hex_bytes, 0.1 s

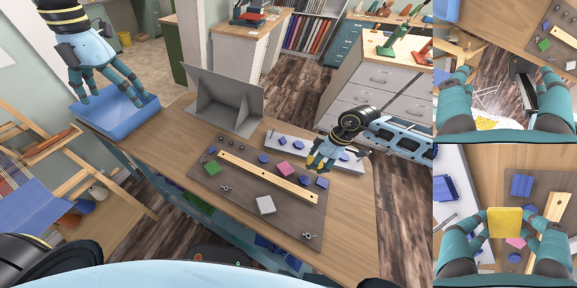R 384 498 305, -1 100 -1, -46 -1 -89, 51, tips 18 -33 131, 19 34 131, -19 33 131, -19 -34 131. L -244 211 313, 0 100 0, 99 0 -11, 112, tips 19 66 131, 19 -66 131, -19 -66 131, -19 66 131. Base. Camera 574, 0 78 62, 100 0 0

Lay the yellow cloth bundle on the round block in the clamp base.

8EF71F8018068187B8AE2800800800800800800800800800800800800800800800800800800000800800800800800800800800800800800800800800800
